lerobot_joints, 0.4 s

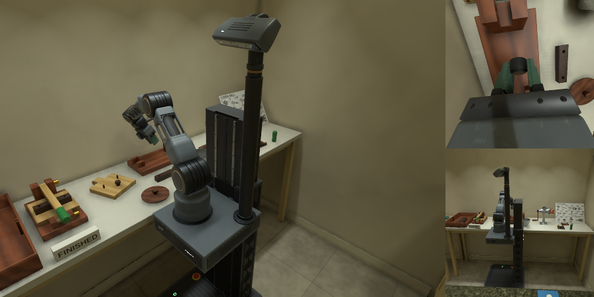R joints 98 41 77 -31 69 93, -102 -515 146, -47 13 -87, -1 99 16, 27. Torso joints 512. Base. Camera 573 642 745, -65 -62 -44, -69 72 2
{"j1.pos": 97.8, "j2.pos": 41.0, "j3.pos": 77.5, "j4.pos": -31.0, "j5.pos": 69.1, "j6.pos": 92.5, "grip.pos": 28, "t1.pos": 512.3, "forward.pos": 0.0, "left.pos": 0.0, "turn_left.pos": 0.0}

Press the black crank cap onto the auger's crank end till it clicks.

{"j1.pos": 104.4, "j2.pos": 37.3, "j3.pos": 85.4, "j4.pos": -47.4, "j5.pos": 65.0, "j6.pos": 94.0, "grip.pos": 0, "t1.pos": 512.3, "forward.pos": 0.0, "left.pos": 0.0, "turn_left.pos": 0.0}
